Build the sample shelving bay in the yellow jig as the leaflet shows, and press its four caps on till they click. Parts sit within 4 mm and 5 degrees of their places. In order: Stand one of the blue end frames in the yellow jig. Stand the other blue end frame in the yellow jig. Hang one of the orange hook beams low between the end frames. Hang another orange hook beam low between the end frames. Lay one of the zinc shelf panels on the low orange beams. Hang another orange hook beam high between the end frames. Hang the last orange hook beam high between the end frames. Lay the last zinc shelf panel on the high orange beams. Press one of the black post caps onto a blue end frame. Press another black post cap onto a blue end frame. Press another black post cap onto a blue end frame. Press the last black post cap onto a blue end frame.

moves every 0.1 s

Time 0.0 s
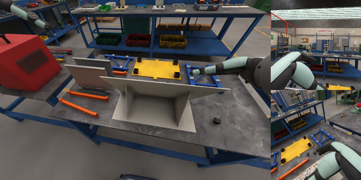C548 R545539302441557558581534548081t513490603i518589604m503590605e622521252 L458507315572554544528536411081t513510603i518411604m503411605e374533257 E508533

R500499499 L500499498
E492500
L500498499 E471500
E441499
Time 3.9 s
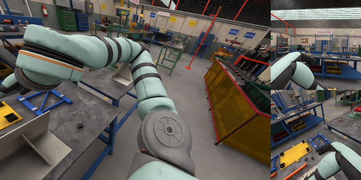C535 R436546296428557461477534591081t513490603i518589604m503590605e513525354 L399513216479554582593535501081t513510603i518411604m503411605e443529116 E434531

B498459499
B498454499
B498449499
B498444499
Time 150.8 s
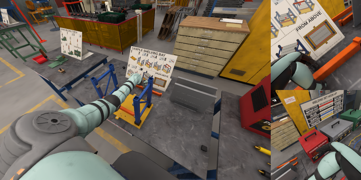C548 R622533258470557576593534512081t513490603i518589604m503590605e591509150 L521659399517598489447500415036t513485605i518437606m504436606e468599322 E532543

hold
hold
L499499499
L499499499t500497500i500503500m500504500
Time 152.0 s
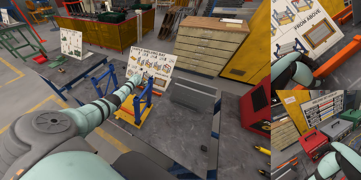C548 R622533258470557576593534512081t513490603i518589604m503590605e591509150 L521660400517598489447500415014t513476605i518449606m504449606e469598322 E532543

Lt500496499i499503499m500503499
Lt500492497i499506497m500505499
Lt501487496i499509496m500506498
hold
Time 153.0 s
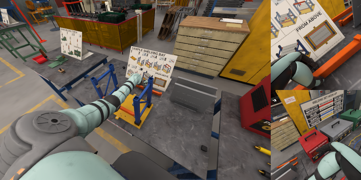C548 R622533258470557576593534512081t513490603i518589604m503590605e591509150 L521657399517598489447500415012t513475605i518451605m504450605e468599321 E532543

L500479499
L499482499
L499487499
hold
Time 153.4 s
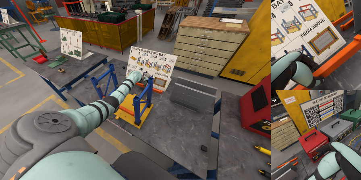C548 R622533258470557576593534512081t513490603i518589604m503590605e591509150 L521651399517598489447500415012t513475605i518451605m504450605e466600321 E532543

hold
hold
L495492506
L489486511
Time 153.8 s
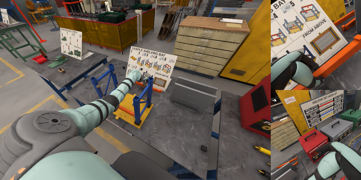C548 R622533258470557576593534512081t513490603i518589604m503590605e591509150 L520650401517598489447500415012t513475605i518451605m504450605e466599322 E532543

L479477506500500501500
L469470497500499501500
L466466487500497501500
L468466479500496501500
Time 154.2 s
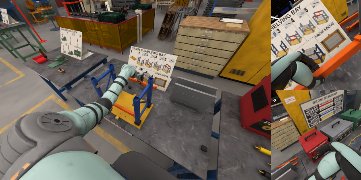C548 R622533258470557576593534512081t513490603i518589604m503590605e591509150 L507637399516598490450500414012t513475605i518451605m504450605e457603319 E532543

L471470475500496501500
L474476475499497501500e482515483
L481485479499498500500
L488493485499498500500
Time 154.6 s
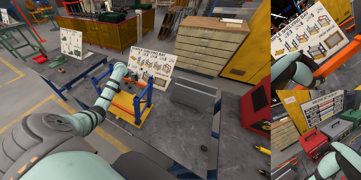C548 R622533258470557576593534512081t513490603i518589604m503590605e592509150 L498629390516598491454500411012t513475605i518451605m504450605e448609312 E532543

L494497492
hold
hold
hold
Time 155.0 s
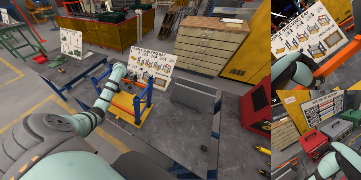C548 R622533258470557576593534512081t513490603i518589604m503590605e591509150 L497629388516598491454499411012t513475605i518451605m504450605e447610311 E532543

L497498496
L495499492500498500500
L493500487500497500500
L491500485500497500500
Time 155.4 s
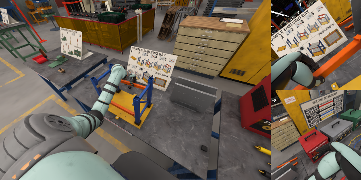C548 R622533258470557576593534512081t513490603i518589604m503590605e591509150 L495629385516598491457499410012t513475605i518451605m504450605e446612308 E532543

L491500487
L492500490499500500500
L493499494499501500500
L493498497500503500500
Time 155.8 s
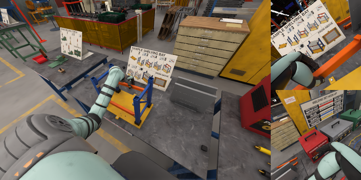C548 R622533258470557576593534512081t513490603i518589604m503590605e592509150 L492630381516598491457498410012t513475605i518451605m504450605e443614305 E532543

L494498496500505500500
L495499494500505500500
L496499494500505500500
L497499495500505500500
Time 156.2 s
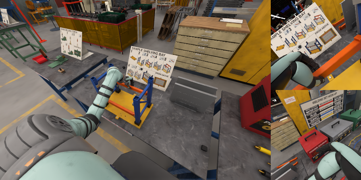C548 R622533258470557576593534512081t513490603i518589604m503590605e591509150 L490630379515598490450499414012t513475605i518451605m504450605e440614304 E532543

L498499496
L499499497
L500499498500501500500
hold
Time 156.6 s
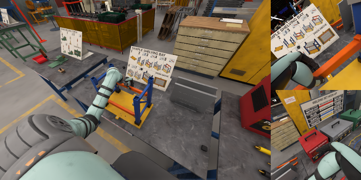C548 R622533258470557576593534512081t513490603i518589604m503590605e592509150 L489631378514598489448498415012t513475605i518451605m504450605e439614303 E532543

L499498500
hold
hold
L499500499499499498500
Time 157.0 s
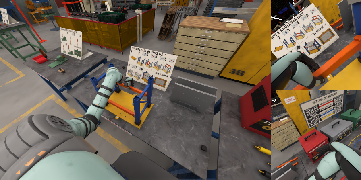C548 R622533258470557576593534512081t513490603i518589604m503590605e592509150 L489631378515598489448499415012t513475605i518451605m504450605e439614303 E532543

L499503500499499497500
L499505500t502487496i499507497
L499505499
L499504499
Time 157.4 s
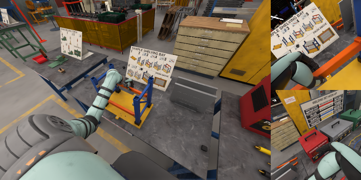C548 R622533258470557576593534512081t513490603i518589604m503590605e592509150 L489634378517598489448499414012t513475605i518451605m504450605e439615302 E532543

L499503499
L499501499499500500500
hold
hold
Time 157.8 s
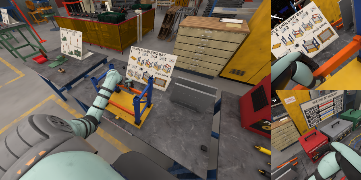C548 R622533258470557576593534512081t513490603i518589604m503590605e592509151 L489634379517598488448498414011t513474604i518450605m504450605e439615302 E532543

L499497499501500499500
L499494499
L500493499500501499500
L499493499500503499500
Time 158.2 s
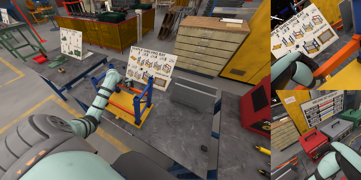C548 R622533258470557576593534512081t513490603i518589604m503590605e592509150 L489633378518598488447499415012t513474604i518450605m504450605e439615302 E532543

hold
hold
L499497500
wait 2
L500495499
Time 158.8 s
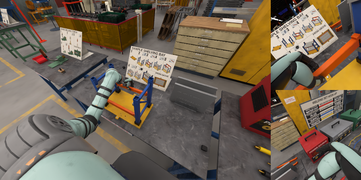C548 R622533258470557576593534512081t513490603i518589604m503590605e592509150 L489632378518598488446500416012t514474604i518450605m504450605e438615303 E532543

L500493499
L499494499500501501500
L499496499501502502500
L499498500502502502500
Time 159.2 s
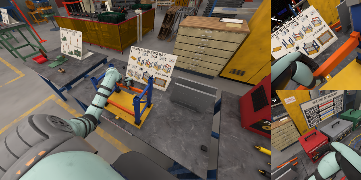C548 R622533258470557576593534512081t513490603i518589604m503590605e592509150 L489631378517598488445499416012t514474604i518450605m504450605e438614304 E532543

L500500500502501502500
Lt500488496m500505498
hold
L499498499
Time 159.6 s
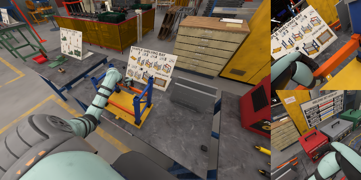C548 R622533258470557576593534512081t513490603i518589604m503590605e592509150 L489632378515598490444500417012t514474604i518450605m504450605e438614303 E532543

hold
hold
L499498499501500501500
L499498498502501501500
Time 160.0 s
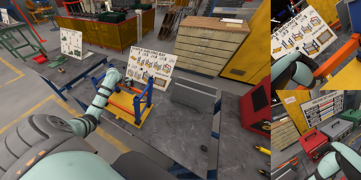C548 R622533258470557576593534512081t513490603i518589604m503590605e592509150 L489632378514599490444500417012t513474604i518450605m503450605e438614303 E532543

L500500498502501501500
L500502499
L499503499501500500500
L499503499
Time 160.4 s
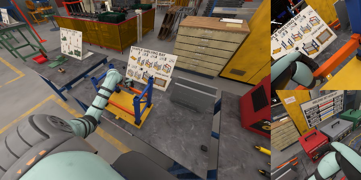C548 R622533258470557576593534512081t513490603i518589604m503590605e592509150 L489633378513599492444501417012t513474604i518450605m503450605e438615302 E532543

L499503499t499488496e504502497
L499502499
L500500499
L500499499500500501500
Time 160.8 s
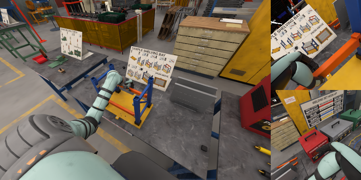C548 R622533258470557576593534512081t513490603i518589604m503590605e592509150 L489635378513599492444501417012t513474604i518450605m503450605e439616301 E532543

hold
hold
L499499500
L498500501500499500500
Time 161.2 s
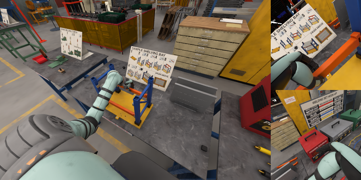C548 R622533258470557576593534512081t513490603i518589604m503590605e592509150 L489635378513599492444501417012t513474604i518450605m503450605e439616301 E532543

L499500501501499501500
L500500501502499502500
hold
hold
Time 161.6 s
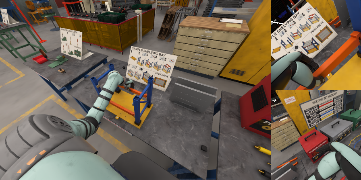C547 R622533258470557576593534512081t513490603i518589604m503590605e592509151 L489636379511599494445501417012t513475604i518451605m503451605e439616301 E532543

L498501500
L498504499500500501500
L498505499
L499505499500501500500
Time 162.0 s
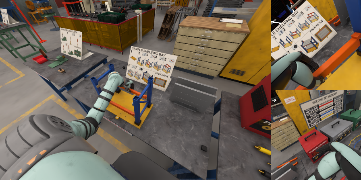C547 R622533258470557576593534512081t513490603i518589604m503590605e591509150 L489638378510599494445500417012t513475604i518451605m503451605e439616301 E532543

L499502499500501500500
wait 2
L499500500t500491497i499505498m500504498
Lt500497499i500502499m500501499
Lt500501500i500499500m500499500
Lt500501500i500499500m500498500
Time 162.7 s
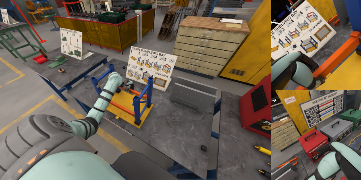C547 R622533258470557576593534512081t513490603i518589604m503590605e592509151 L489639379510599494444500417014t513476604i518449605m503450605e439616301 E532543

Lt500502500i500498500m500498500
L499499499t500502500i500497500m500497500
Lt500505500i500493500m500493500
Lt500508500i500490500m500490500
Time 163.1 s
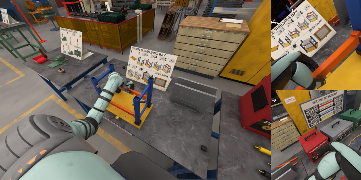C548 R622533258470557576593534512081t513490603i518589604m503590605e592509150 L489639378510599494444500417023t513480604i518444605m503444605e439616300 E532543

Lt500505500
Lt500503500m500495500
hold
hold
L499497499
